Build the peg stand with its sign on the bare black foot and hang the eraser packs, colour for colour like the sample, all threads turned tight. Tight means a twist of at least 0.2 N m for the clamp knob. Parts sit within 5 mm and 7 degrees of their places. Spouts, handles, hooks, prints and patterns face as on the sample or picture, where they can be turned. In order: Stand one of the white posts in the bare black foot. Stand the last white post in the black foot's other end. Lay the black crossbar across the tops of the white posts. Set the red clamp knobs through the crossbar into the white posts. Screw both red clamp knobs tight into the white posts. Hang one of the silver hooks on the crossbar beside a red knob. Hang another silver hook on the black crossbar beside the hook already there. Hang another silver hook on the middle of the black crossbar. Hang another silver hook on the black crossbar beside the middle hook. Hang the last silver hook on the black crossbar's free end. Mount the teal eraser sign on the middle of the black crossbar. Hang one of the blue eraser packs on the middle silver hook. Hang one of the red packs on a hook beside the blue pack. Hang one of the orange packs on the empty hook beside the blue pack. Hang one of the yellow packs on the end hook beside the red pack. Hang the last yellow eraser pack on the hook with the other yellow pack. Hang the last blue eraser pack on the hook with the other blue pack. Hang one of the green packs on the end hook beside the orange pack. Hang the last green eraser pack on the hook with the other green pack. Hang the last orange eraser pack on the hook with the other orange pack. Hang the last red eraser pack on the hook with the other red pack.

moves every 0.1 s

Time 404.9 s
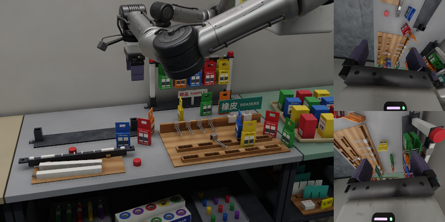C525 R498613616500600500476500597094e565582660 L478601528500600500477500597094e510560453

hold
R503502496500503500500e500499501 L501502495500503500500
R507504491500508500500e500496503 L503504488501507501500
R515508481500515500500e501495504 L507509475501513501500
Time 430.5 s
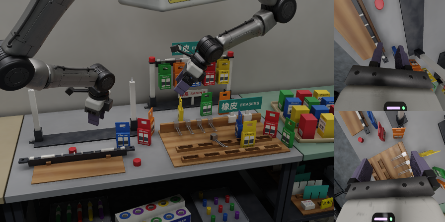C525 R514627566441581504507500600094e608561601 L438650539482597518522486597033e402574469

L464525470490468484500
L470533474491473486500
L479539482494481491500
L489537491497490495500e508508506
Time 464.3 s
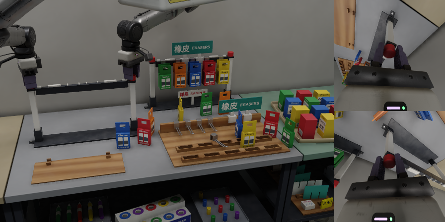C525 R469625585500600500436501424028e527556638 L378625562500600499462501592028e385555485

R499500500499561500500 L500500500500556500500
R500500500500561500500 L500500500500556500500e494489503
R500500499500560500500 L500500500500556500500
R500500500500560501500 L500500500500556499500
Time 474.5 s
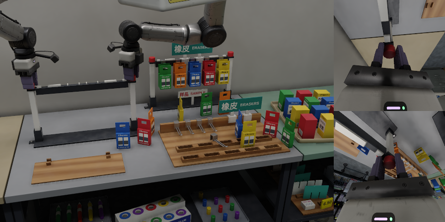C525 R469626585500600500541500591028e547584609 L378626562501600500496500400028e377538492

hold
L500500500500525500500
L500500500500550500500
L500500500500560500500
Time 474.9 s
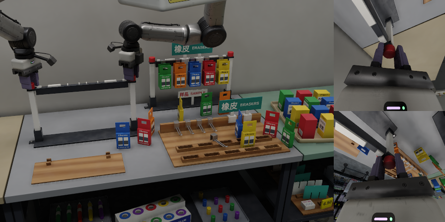C525 R469626585500600500542500591028e547584609 L378626562501600500453500412029e377537492

L500500500500559500510e498492505
R500500500500500500500 L500500500500490500508
hold
hold
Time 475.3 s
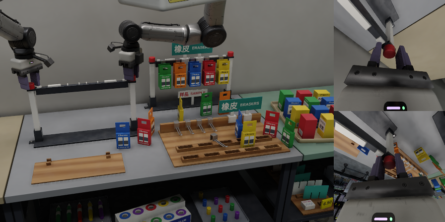C525 R469626585500600500542500591028e547584609 L378626562501600500450500413039e376537493

hold
hold
L500500500500500500486
hold
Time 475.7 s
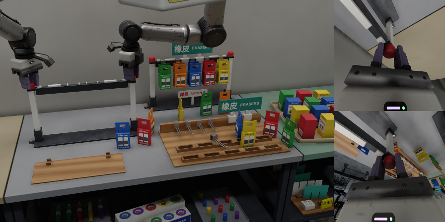C525 R469626585500600500542500591028e547584609 L378626562501600500451500413028e377537493

hold
hold
L500500500500500500493
hold
L500500500500500500504
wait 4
L500500500500508500500
L500500500500515500500
L500500500500513500500
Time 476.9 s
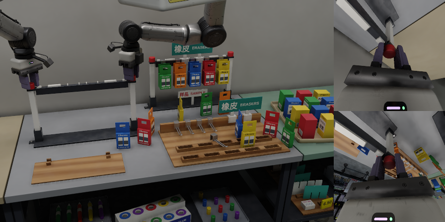C525 R469626585500600500542500591028e547584609 L378626562501600500443500418029e376537493

hold
hold
L500500500500509500500
L500500500500516500500
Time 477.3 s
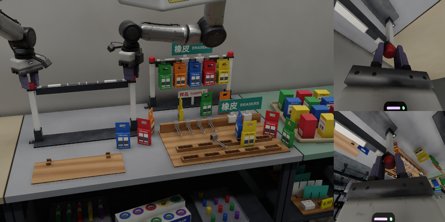C525 R469626585500600500542500591028e547584609 L378626562501600500436500424029e376536493

L500500500500512500500
L500500500500505500500
hold
hold
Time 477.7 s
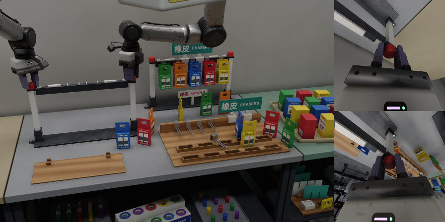C525 R469626585500600500542500591028e547584609 L378626562501600500428500431028e376536493

L500500500500508500500
L500500500500515500500
L500500500500512500500
L500500500500505500500
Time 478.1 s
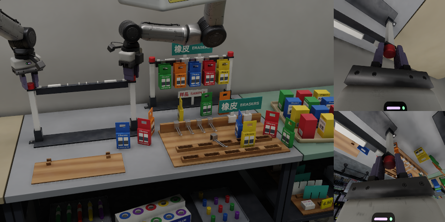C525 R469626585500600500542500591028e547584609 L378626562500600500419500441028e376536493

hold
hold
L500500500500509500500
L500500500500516500500
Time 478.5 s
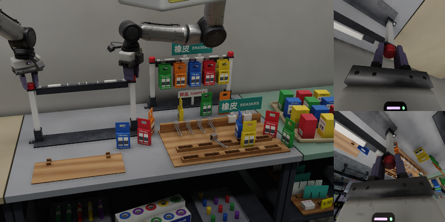C525 R469626585500600500542500591028e547584609 L378626562500600500416500445028e376536493

L500500500500513500500
hold
hold
L500500500500501500510
L500500500500501500509
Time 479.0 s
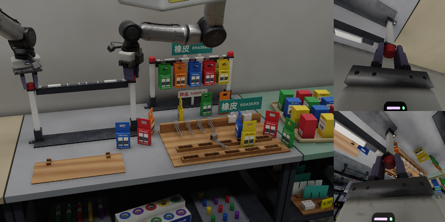C525 R469626585500600500542500591028e547584609 L378626562500600500411500454028e376535494

hold
hold
hold
hold
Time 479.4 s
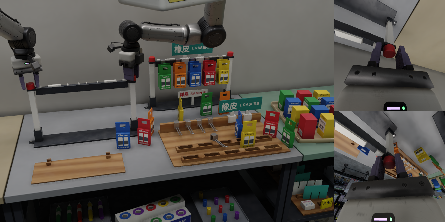C525 R469626585500600500542500591028e547584609 L378626562500600500411500455037e376535494

L500500500500496500500
L500500500500475500500
L501500500500453500500e501504498
L501500500500442500500
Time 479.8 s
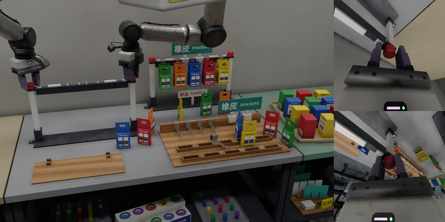C525 R469626585500600500542500591028e547584609 L378626562501600500440500420037e376536493

L500500501500439500500
L499501500500439500500e502507496
L499500500500440500500
L499499500500439501500
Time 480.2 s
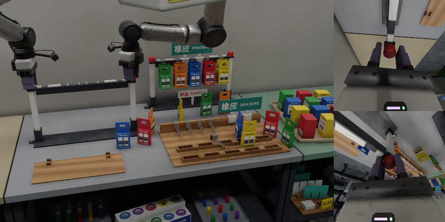C525 R469626585500600500542500591028e547584609 L378626562501600500524500403037e377539491

L500500499500439500500
L501501500500440500500e503507497
L500501500500439500500
L500500501500439500500
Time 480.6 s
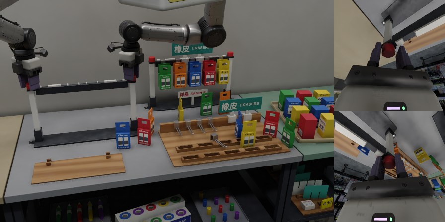C525 R469626585500600500542500591028e547584609 L378627560500600499591499458039e379543489

L499498504501439500500
L498497509502439501500e503508499
R499499502500500500500 L498499504501517500500e499497502
hold
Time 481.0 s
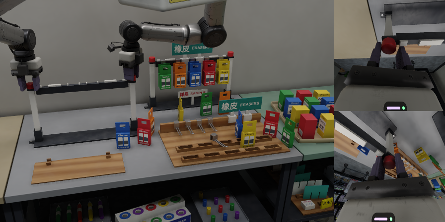C525 R469626585500600500542500591028e547584609 L378627559501600497599499489037e380545486

hold
hold
hold
hold
L501499503501496500500
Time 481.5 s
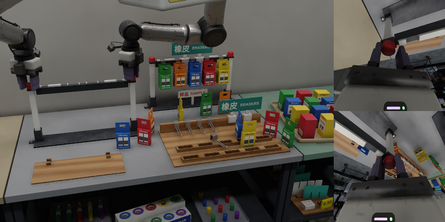C525 R469626585500600500542500591028e547584609 L378627560501600498597499474037e379544487

L503499504501476500500
L504499505501453500500
L504499509502441500500
R500500502 L497499504501516500500
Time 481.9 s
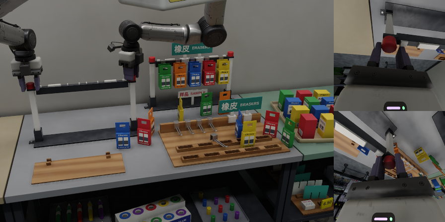C525 R469626585500600500542500591028e547584609 L380627557503600496596499528038e381547485

hold
hold
L499499504
hold
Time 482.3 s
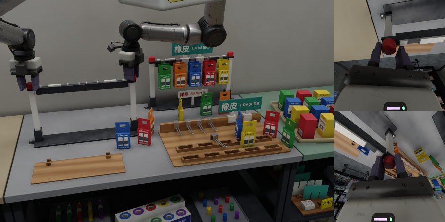C525 R469626585500600500542500591028e547584609 L378627559501600497600498493037e380546486

L501499503501500500486
hold
hold
hold
L503500503
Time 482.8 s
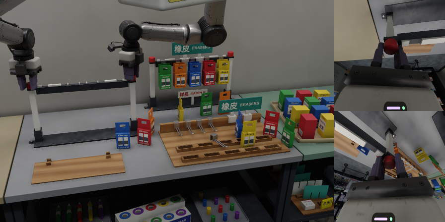C525 R469626585500600500542500591028e547584609 L378626559501600497600499494029e380546486

hold
hold
L504500502500502500492
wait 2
L502501502501510499500
L502501502501516499500e498495503
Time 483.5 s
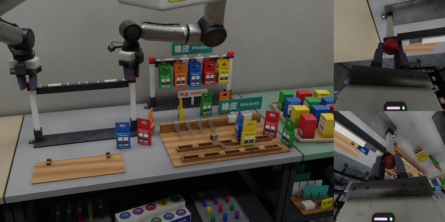C525 R469626585500600500542500591028e547584609 L377626559500600497599499487029e380546486

L502501502500514500500
hold
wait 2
L501500501500500500500
hold
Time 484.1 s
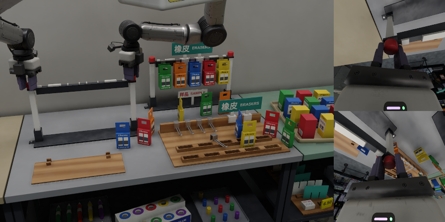C525 R469626585500600500542500591028e547584609 L377627559500600497598500481028e379544487

hold
hold
L500500501
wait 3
R500499501500500500490 L500500500500500500510
L500500500500500500508
hold
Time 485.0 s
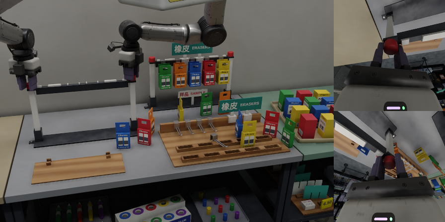C525 R469626585500600500542500591028e547584609 L377627559500600497598500481034e379544487

hold
hold
L500500501
L501500502
L502499505501502500500
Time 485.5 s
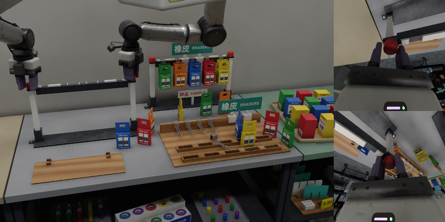C525 R469626585500600500542500591028e547584609 L377627559500600497598500481036e379545487

L503498508503503500500
L503497510503502500500
L503497512503500500500
L502497513503500500484
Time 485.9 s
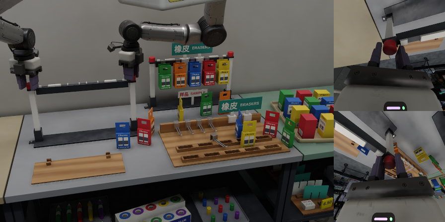C525 R469626585500600500542500591028e547584609 L377626560499600498598500478036e380545487

L503497512
hold
hold
hold
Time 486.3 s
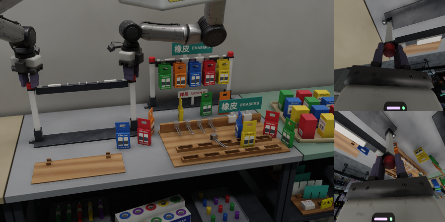C525 R469626585500600500542500591028e547584609 L378625563499600501598501478029e380544488

hold
hold
hold
R500500501500507500500 L501502501500507499490
R500500502500515500500 L501502501500514499500
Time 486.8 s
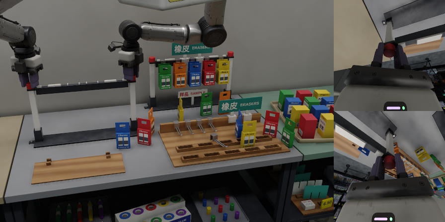C525 R469626585500600500547500588028e547584608 L378625563500600501596500472028e380544488

R501500501500519500500 L501502500500518500500
R501500501501518500500 L501502499500517501500
R501500501501511500500 L501502499500511500500
L501501499500506500500
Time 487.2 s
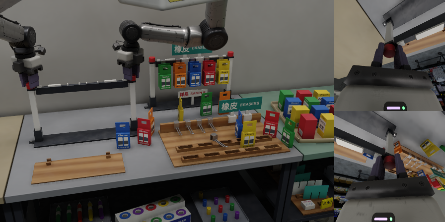C525 R469626586500600500563500578027e548586605 L378625563500600501590500456028e379544489

hold
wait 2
R500500501500501500510 L501501500500502500510
R500500501500501500509 L501501500500502500509
hold
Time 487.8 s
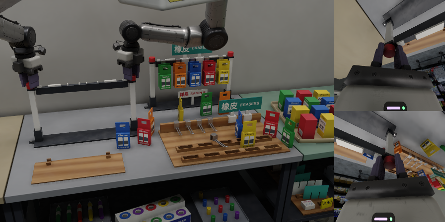C525 R469626586500600500563500578027e548586604 L378625563500600501589500455033e379544489

hold
hold
hold
R500496500 L500496500
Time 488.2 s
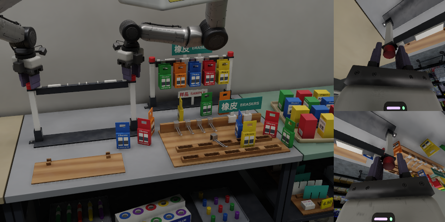C525 R469626586500600500564500577036e548586604 L378626563500600501589501454036e379544489

R500488500 L500489500
R500479500 L499479500
R500471500 L499470500
R500469500 L499469500
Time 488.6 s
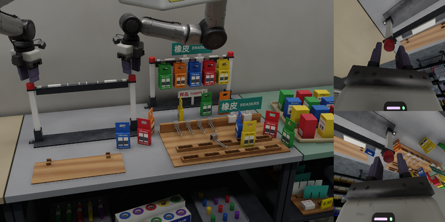C525 R469617586499600500564500577036e547586606 L378617563500600501589501453036e377540486

R500475500e492495509 L500476500
R500485500e494494510 L500485500
Re497496507 L500494500
hold
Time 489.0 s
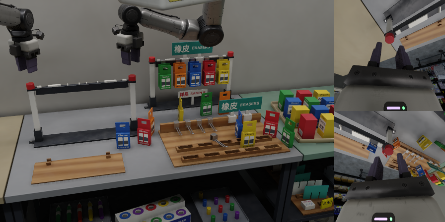C525 R469610586499600500564500577036e545584609 L378610563500600501589501454036e376537485

hold
hold
R500500500 B499498499
B495492495
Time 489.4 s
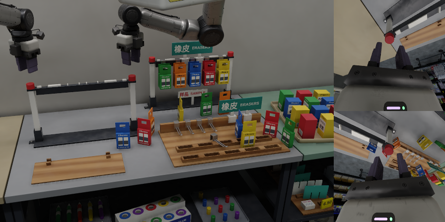C525 R469610586500600500564500577036e545584609 L378610563500600501589501453036e376537485

B489483490
B484474484
B479465480
B475457475
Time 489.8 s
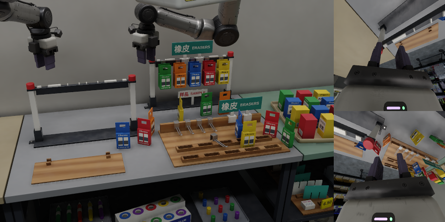C525 R487610591500600500568500574036e561584610 L395610573500600501586501449036e386537494

B472451472
B470446469
B470441467
B470438466
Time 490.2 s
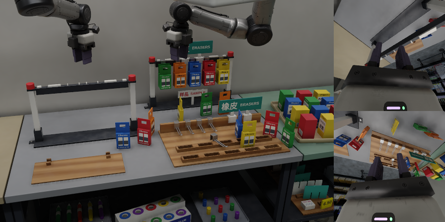C525 R520610601500600500574500567036e594584613 L427610591500600501581501441036e410537512

B471438466
B474439466
B477441468
B479444470
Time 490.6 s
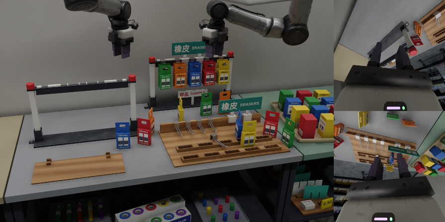C525 R555610611500600500581500559036e631584614 L462610610500600501575501434036e437537533

B483450473
B487457477
B490466482
B493475487
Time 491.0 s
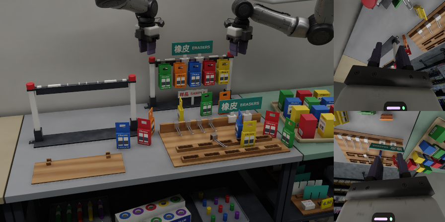C525 R579610616500600500584500554036e656584615 L485611622500600501570500429036e457537547

B496485492
hold
hold
hold
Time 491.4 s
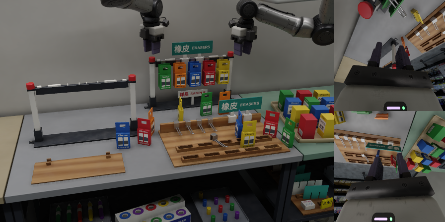C525 R581610617499600500585500553036e661584615 L487610623500600501570501428036e461537550

hold
hold
hold
L504505494499502501500
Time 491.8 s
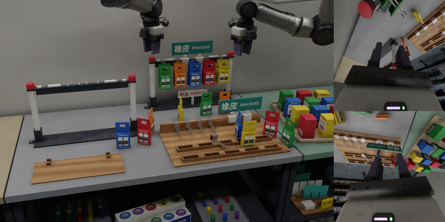C525 R581610617500600500585500553036e661584615 L488611623500600501570501428036e461537550

L508511486499505502500
L514519476498509504500
L519524468497511505500
L524529463496513506500
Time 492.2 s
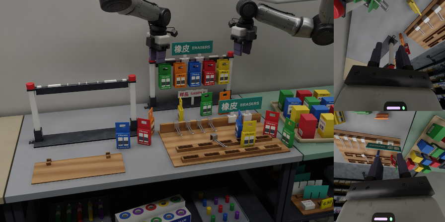C525 R581610617500600500585500553036e661584615 L494619612494600498559502419036e462540547

L524531461496514507500
L524533461496514506500
L524534461496514506500e508516497
L522537464497513506500
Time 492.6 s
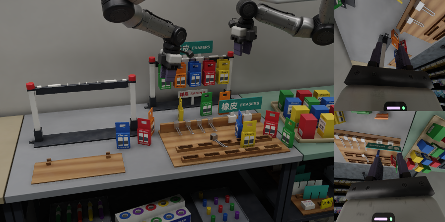C525 R581610617500600500585500553036e661584615 L505633595484599495541502409036e464547544

L520540468497512505500
L518545470497511505500
L515547475497509504500
L511548482498507503500
